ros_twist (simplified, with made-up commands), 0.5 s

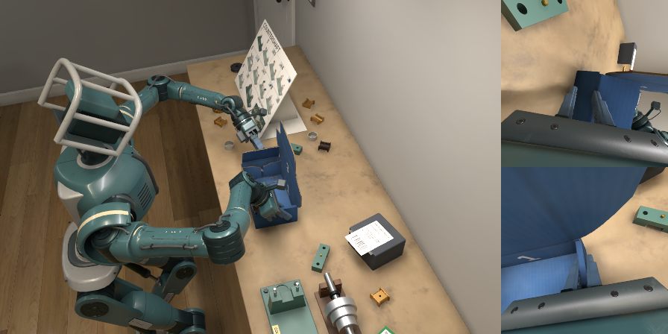R 534 -109 40, 61 -3 -79, -3 -100 2, 9. L 529 148 67, 34 -74 -59, -2 -63 78, 29. Base. Camera 281 -1058 1203, 11 71 -69, 97 -22 -7

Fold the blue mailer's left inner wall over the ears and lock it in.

right_twist: {linear: {x: 0.000, y: 0.000, z: 0.000}, angular: {x: 0.00, y: 0.00, z: 0.00}}
right_gripper: {position: 0.000}
left_twist: {linear: {x: 0.017, y: -0.055, z: 0.030}, angular: {x: -0.05, y: -0.27, z: 0.33}}
left_gripper: {position: 0.046}
cmd_vel: {linear: {x: 0.000, y: 0.000}, angular: {z: 0.000}}
